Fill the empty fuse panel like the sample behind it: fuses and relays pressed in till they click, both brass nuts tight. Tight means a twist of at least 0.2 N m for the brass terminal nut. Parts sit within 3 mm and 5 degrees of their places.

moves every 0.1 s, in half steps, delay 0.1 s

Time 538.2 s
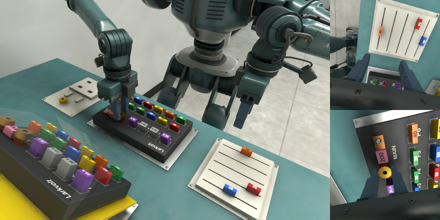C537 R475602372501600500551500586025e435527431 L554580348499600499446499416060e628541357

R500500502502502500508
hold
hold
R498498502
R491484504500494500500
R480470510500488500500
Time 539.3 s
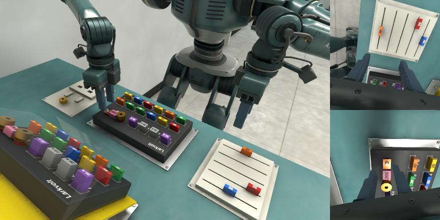C537 R462597379501600501529499596033e428525440 L554580348499600499446499416060e628541357

R437500533500464500500
R437500533500464500500e477490549
R437500531500464500500e479494547
R437500531502464500500e481498549
R435502535502464500500
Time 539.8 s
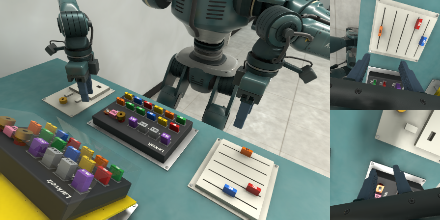C537 R445597387501600500495500600033e421524454 L554580348499600499446499416060e628541357

R435500533500464500500
R437498533500464500500
R437500533500466502500
R437502533500466502500
R443510530502464500500
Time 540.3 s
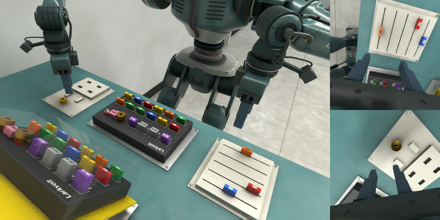C537 R428597396501600500462500593033e417524467 L554580348499600499446499416060e628541357

R452520526502464500500
R468536516500466500500
R482548509500470500500
R493546503500478500500
R500532500500484500500
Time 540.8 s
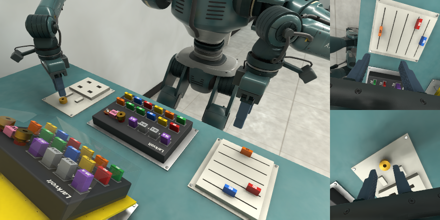C537 R418606401501600501436500577033e416528472 L554580348499600499446499416060e628541357

R500516500
hold
hold
R502500498
R502502498
R500518498
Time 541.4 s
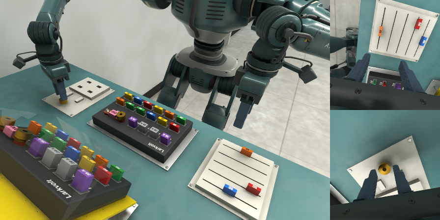C537 R418609401501600500432500573033e416530472 L554580348499600499446499416060e628541357

R500530500e502506490
R500524500
hold
hold
R500500500500500500467
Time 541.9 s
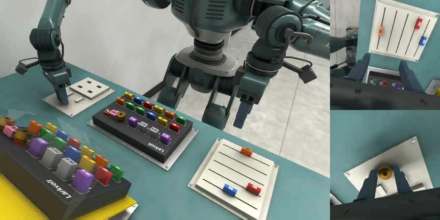C537 R419614401501600500432500573033e416531470 L554580348499600499446499416060e628541357

hold
hold
hold
R500496500
R500474500500496500500
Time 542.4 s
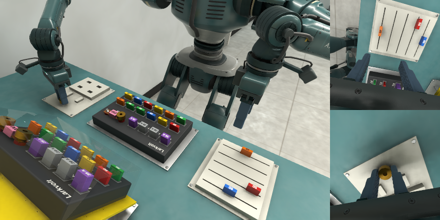C537 R419614401501600501432500573025e416531470 L554580348499600499446499416060e628541357

R500450500500490500500
R502436498500478500500
R509432498500470500500
R522442490500466500500
R536458482500464500500
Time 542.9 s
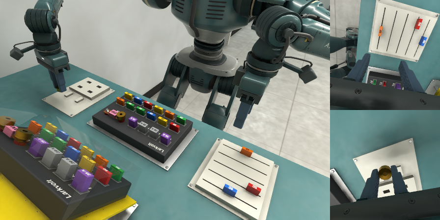C537 R420599401501600500420501560025e416526473 L554580348499600499446499416060e628541357

R554478473502464500500
R565492467502466500500
R572500465500466500500e511492453
R574500465498466500500
R572498463500466500500
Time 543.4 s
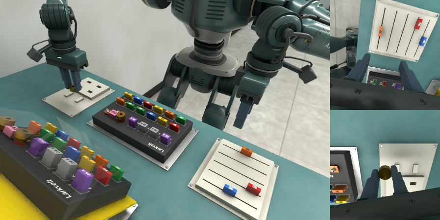C537 R436595393501600501405500530025e417523464 L554580348500600499446499416060e628541357

R572500463500464500500
R574500465500464498500
R574500465500466498500
R567502468500468500500
R556504472498472500500
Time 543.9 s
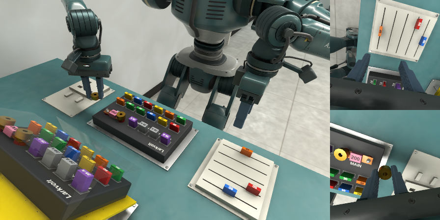C537 R456595383501600501400501498025e423524449 L554580348500600499446499416060e628541357

R538512481498478500500
R518520489500486500500
R507514497500494500500
R502504500
hold
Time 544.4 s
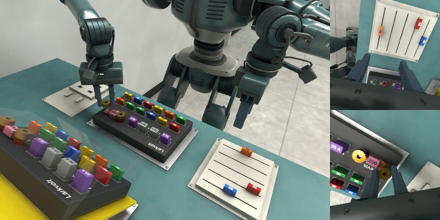C537 R463598379501600501401501483025e427526442 L554580348499600499446499416060e628541357

hold
R500506500
R502512500
R502514500
R500510500
R500508500
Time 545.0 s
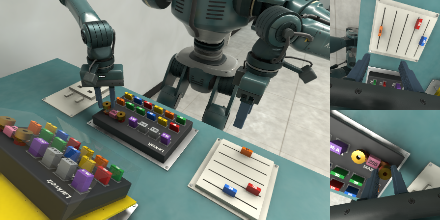C537 R463600380501600501401501483025e427527442 L554580348499600499446499416060e628541357

R500508500500506500500
R500506500500544500500e500496498
R502502502500584500500
R502502502500604500500
R502502502500606500500
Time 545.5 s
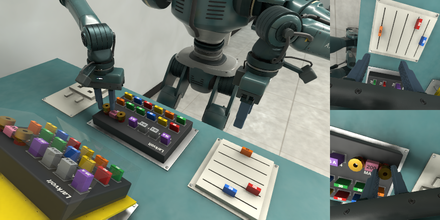C537 R463601379500600500401500515025e427527442 L554580348499600499446499416060e628541357

R502502502500606498500
R502502502500606498500e498498500
R502502502500606500500
R502502500500608500500
R502502500500608498500
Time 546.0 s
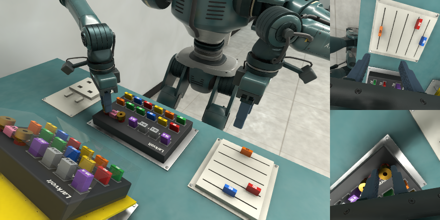C537 R463601379500600501459500591025e427527442 L554580348500600499446499416060e628541357

R502502500500606498500
R502502500500606500500e498496500
R502502500500606500500
R502502500500606500500
R502502500498606500500
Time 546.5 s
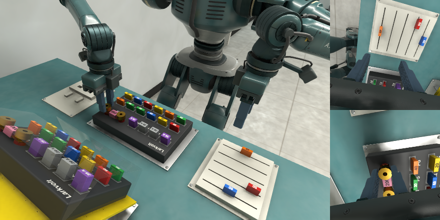C537 R463601380500600501555499583025e427527441 L554580349499600499446499416060e628541357

R502502498498606500500
R502500498500606500500e500498498
R502500498500608500500
R502500498500606500500
R500500498500606500500
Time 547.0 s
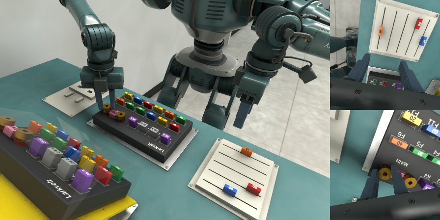C537 R463602380501600501600499498025e427527442 L554580349499600499446499416060e628541357

R500500498500606500500e498496500
R500500500500606500500
R500500500500606500500
R500500500500606500500
R500500500500606500500
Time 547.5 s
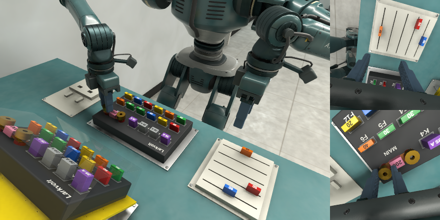C537 R463602380501600501553500415025e427527442 L554580348499600499446499416060e628541357

R500500500500606500500e498496500
R500500500500608500500
R500500500500608500500
R500500500500598500500
R500500500500562500500
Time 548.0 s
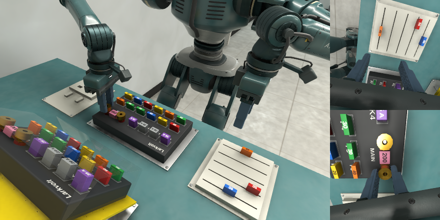C537 R463602379501600501457501410025e427527442 L554580348499600499446499416060e628541357

hold
hold
R500500502500500500500
R500500502500500500510
R500500502500500500507
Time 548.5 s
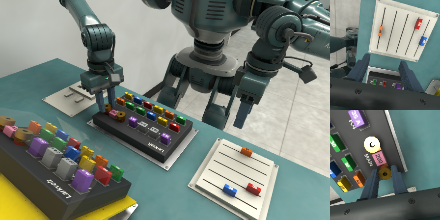C537 R463602379501600501434501425025e427527442 L554580348499600499446499416060e628541357

hold
hold
R500500498500492500500
R500500498500454500500
R500500500500414500500
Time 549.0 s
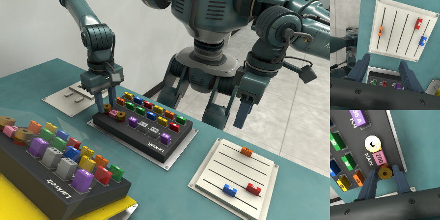C537 R463602379501600501439501421032e427527442 L554580348499600499446499416060e628541357

R500500500500396500500e500494498
R500500500500392500500
R500500500500390500500
R500500500500390500500
R500500500500390500500
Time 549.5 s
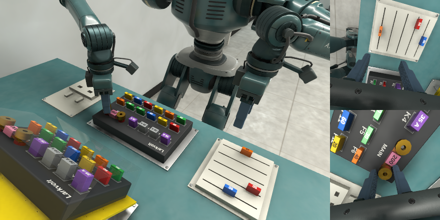C537 R463602379501600501532501405032e427527441 L554580348499600499446499416060e628541357

R500500500500390500500
R500500500498390500500
R500500500498392500500e498494500
R500500500500390500500
R500500500500390500500
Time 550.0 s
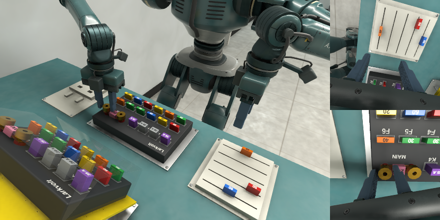C537 R463602380501600501598499479032e427527442 L554580349499600499446499416060e628541357

R500500500500392500500
R500500500500392500500
R500500500500392500500
R500500500500390500500
R500500500500390500500e498494500
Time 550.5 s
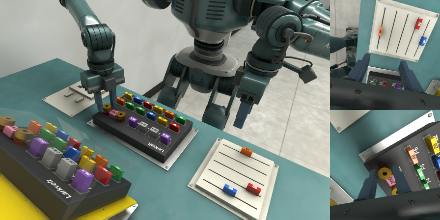C537 R463602379501600501569499572032e427527442 L554580348499600499446499416060e628541357

R500500500500390500500
R500500500500390500500
R500500500500390500500
R500500500500392500500
R500500500500392500500
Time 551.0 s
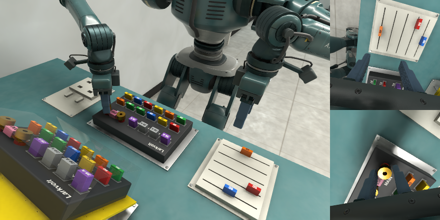C537 R463602379501600501473499596032e427527442 L554580348499600499446499416060e628541357

R500500500500392500500
R500500500500390500500e500494498
R500500500500390500500
R500500500500390500500
R500500500500390500500
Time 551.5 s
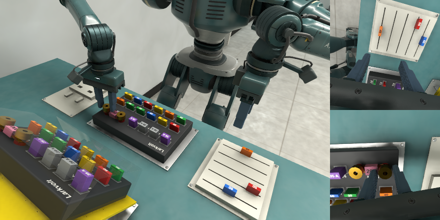C537 R463602379501600501404501527032e427527442 L554580348499600499446499416060e628541357

R500500500500398500500
R500500500500436500500
hold
hold
R500500500500500500468
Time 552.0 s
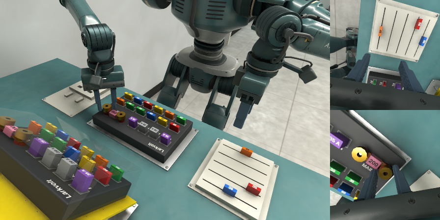C537 R463602379501600501405501468032e427527442 L554580348499600499446499416060e628541357

hold
hold
hold
hold
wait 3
R502500500500508500500
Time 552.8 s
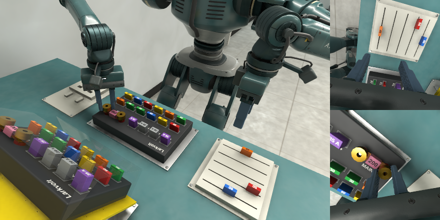C537 R463602379501600501405501468025e427527442 L554580348499600499446499416060e628541357

R502500500500546500500
R502500500500586500500
R500500500500606500500e500496498
R500500500500610500500
R500500500500610500500
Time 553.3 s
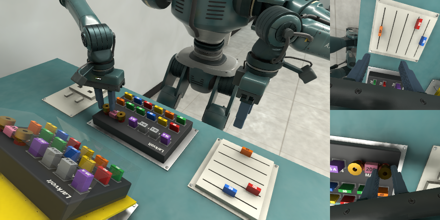C537 R463602379501600501405500531025e427527442 L554580348500600499446499416060e628541357

R502500500500610500500
R502500500500610500500e500496498
R502500500500610500500
R500500500500610500500
R500500500500608500500
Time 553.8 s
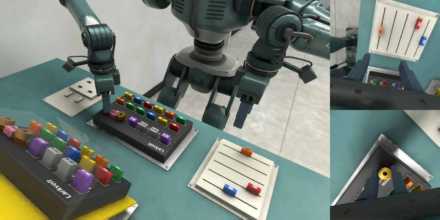C537 R463602379500600501478499598025e427527441 L554580348499600499446499416060e628541357

R500500500500608500500
R502500500500610500500e500496498
R502500500500610500500
R502500500500608500500
R500500500500610500500
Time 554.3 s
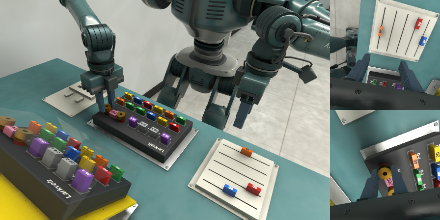C537 R463602379500600501572499570025e427527441 L554580348499600499446499416060e628541357

R500500500500610500500
R502500500498610500500e498496500
R502500500498610500500
R502500500500610500500
R502500500500608500500
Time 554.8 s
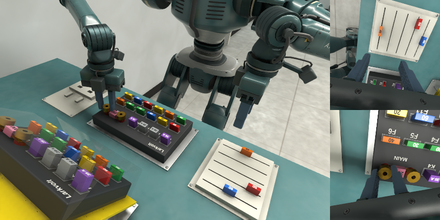C537 R463602379500600501597500474025e427527442 L554580348500600499446499416060e628541357

R502500500500608500500
R502498500500610500500e500496498
R502498500500610500500
R502498500500610500500
R502498500500608500500
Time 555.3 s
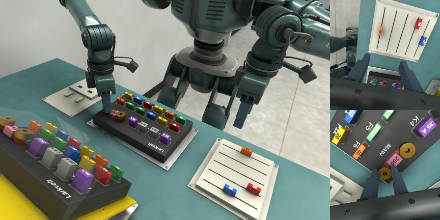C537 R463602379500600501528501404025e427527441 L554580348499600499446499416060e628541357

R502498500500608500500e500496498
R502498500500610500500
R502498500500602500500
R502498500498564500500
hold
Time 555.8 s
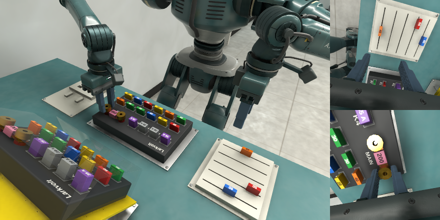C537 R463602379500600501437501422025e427527441 L554580348499600499446499416060e628541357

hold
R502498500500500500500
hold
R502498500500498500510
R502498500500498500507
hold
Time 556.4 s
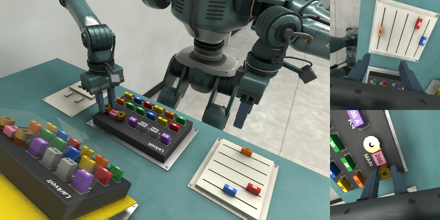C537 R463602379501600501434501425030e427527442 L554580348499600499446499416060e628541357

hold
R498500500500492500500
R498500500500454500500
R498500500500414500500
R500500500500394500500
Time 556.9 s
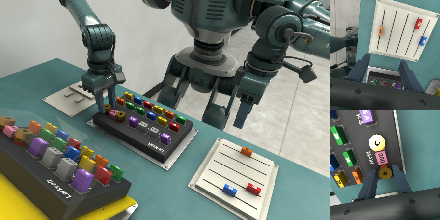C537 R463602379501600501453501412032e427527442 L554580348499600499446499416060e628541357

R500500500500390500500e498494500
R500502500500392500500
R500500500500392500500
R500500500500392500500
R500500500500390500500
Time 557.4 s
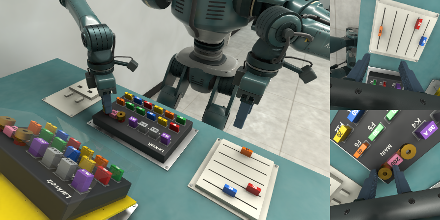C537 R463602379501600501551500414032e427527441 L554580348499600499446499416060e628541357

R500500500500390500500
R500500500500390500500
R500500500500392500500e500494498
R500500500500390500500
R500500500500390500500
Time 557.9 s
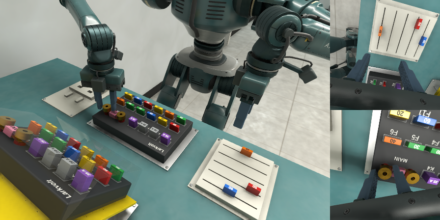C537 R463602379501600501600499499032e427527441 L554580348499600499446499416060e628541357

R500500500500392500500
R500500500500392500500
R500500500500392500500
R500500500500390500500
R500500500500390500500
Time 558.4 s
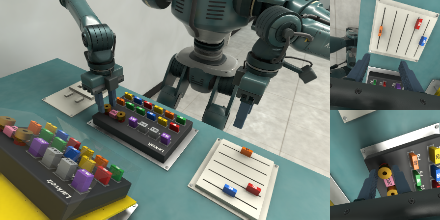C537 R463602379500600501552499585032e427527441 L554580348499600499446499416060e628541357

R500500500500390500500e500494498
R500500500500392500500
R500500500500392500500
R500500500500390500500
R500500500500390500500
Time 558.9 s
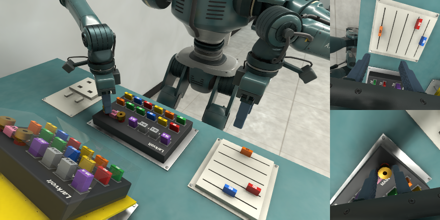C537 R463602379501600500454500589032e427527442 L554580348499600499446499416060e628541357

R500500500500392500500
R500500500500392500500
R500500500500390500500
R500500500502390500500e501492496
R500500500500398502500
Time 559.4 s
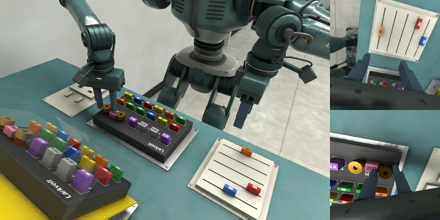C537 R463602379501600500400501506032e427528442 L554580348499600499446499416060e628541357

R500500500500436500500
R500500500500478500500
hold
R500500500500500500468
hold
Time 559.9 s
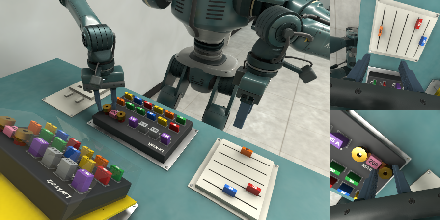C537 R463602379501600501405501468032e427527442 L554580348499600499446499416060e628541357

hold
hold
R502500500500508500500
R502500500500546500500
R502500500500586500500
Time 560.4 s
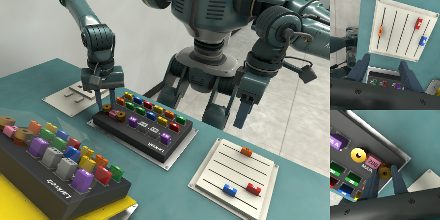C537 R463602379501600501403501474025e427527442 L554580348499600499446499416060e628541357

R500500500500606500500
R500500500500610500500
R500500500500610500500e500496498
R500500500500610500500
R500498500500608500500
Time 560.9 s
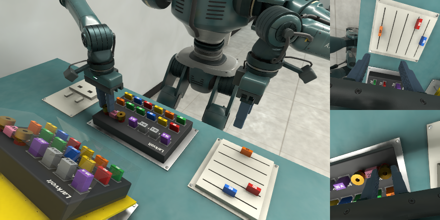C537 R463602379501600501425500567025e427527442 L554580348499600499446499416060e628541357

R500498500500610500500
R500498500500610500500
R500498500500610500500e500496498
R500498500500610500500
R500498500500608500500
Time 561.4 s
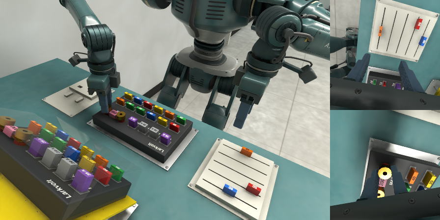C537 R463602379501600501519499598025e427527441 L554580348499600499446499416060e628541357

R500498500500608500500
R500498500500610500500
R500498500500610500500e498494500
R500498500500610500500
R502498500500608500500
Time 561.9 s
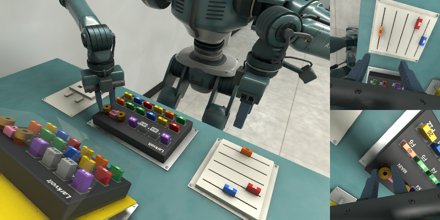C537 R463602379501600501594499535025e427527441 L554580348499600499446499416060e628541357

R502498500500608500500
R502498500500610500500
R502498500500610500500e498494500
R502498500500610500500
R502498500500610500500
